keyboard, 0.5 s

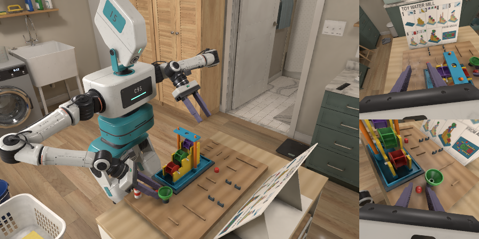R -116 787 771, 70 71 9, 12 0 -99, 42. L 90 588 1018, 52 70 -48, -68 1 -73, 52. Camera 832, -2 51 86, 100 3 0

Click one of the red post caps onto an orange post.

R> x31
